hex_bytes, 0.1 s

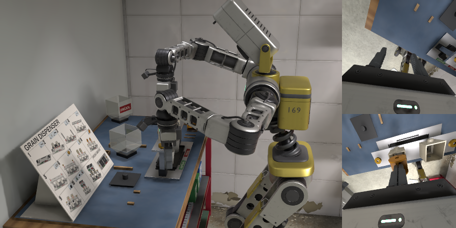R -35 588 1630, 0 100 0, 20 0 98, 1. L -28 652 1317, -1 100 0, -9 0 100, 66. Base. Camera 1628, -1 35 94, 100 3 0

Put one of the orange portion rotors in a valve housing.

7FC7FC809800800800FEF800800800800800800667800800800
